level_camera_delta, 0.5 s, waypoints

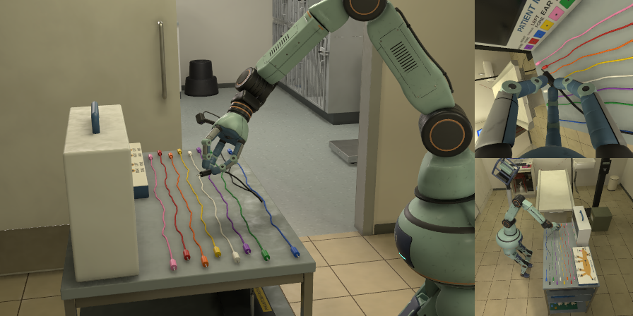R -69 472 1411, -43 69 -59, 56 71 43, 10, tips 0 -20 146, 9 4 146, -9 3 146. Base. Camera 621, 0 30 95, 100 1 0

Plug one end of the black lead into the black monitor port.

R420543565497540494490t500500500i491499497m508498496 B500500500
